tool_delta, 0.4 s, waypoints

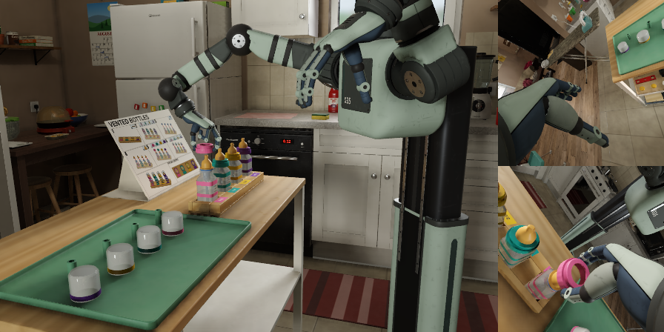R -138 245 1314, 0 100 1, 98 0 -19, 50, tips 12 8 105, 20 71 105, 5 71 105, -9 36 47. L 121 48 623, 0 100 0, 96 0 26, 81, tips 13 10 103, 18 -89 104, 3 -90 105, -11 -90 102. Base. Camera 442, 0 23 97, 100 1 0

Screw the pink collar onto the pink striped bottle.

R496504538500500500486t501522497i499489499m500489498r500500500 L500500500500500500500 B500500500
